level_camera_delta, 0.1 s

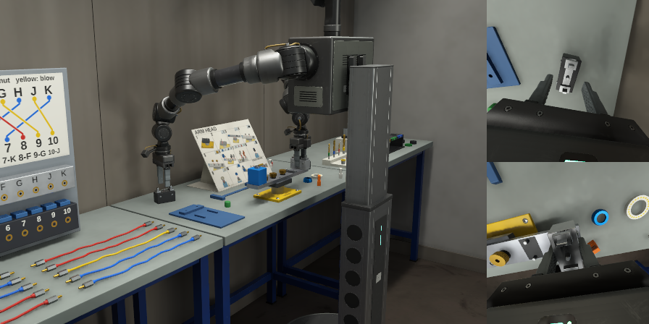R 250 504 2218, 0 100 0, 61 0 79, 40. L -332 530 2004, 0 100 0, -53 0 85, 57. Base. Camera 613, 0 22 98, 100 1 0

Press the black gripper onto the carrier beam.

R500498500500500500490 L500531499500500500500 B500500500
